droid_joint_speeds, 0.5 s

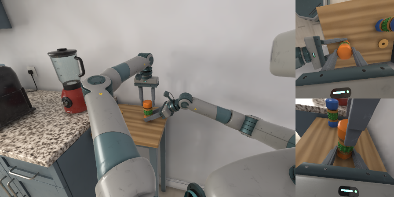R joints 65 16 -62 92 -122 53 8, 737 136 879, 44 71 -54, 85 -52 1, 56. L joints 105 19 -95 64 -77 96 -162, 738 134 968, 0 0 -100, 46 89 0, 56. Torso joints 565. Base. Camera -34 251 1388, 89 -14 -44, -18 -98 -5

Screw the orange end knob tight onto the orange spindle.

[0.00, 0.00, 0.00, 0.00, 0.00, 0.00, 0.00, 0.64, 0.08, -0.02, -0.17, -0.02, 0.14, -0.09, 1.86, 0.47, 0.000, 0.000, 0.000, 0.000]
